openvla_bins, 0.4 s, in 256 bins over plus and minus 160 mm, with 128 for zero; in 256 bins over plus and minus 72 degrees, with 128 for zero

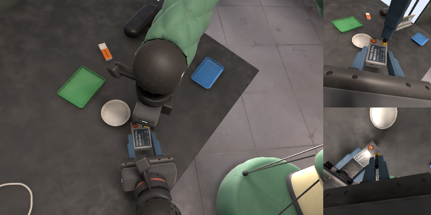R -34 25 623, -14 44 89, 26 -85 46, 8. L -47 77 641, -20 -64 74, 98 -8 19, 44. Camera 700, 14 -43 -89

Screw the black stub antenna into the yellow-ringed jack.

128 128 128 117 162 198 0 128 128 128 128 128 128 80
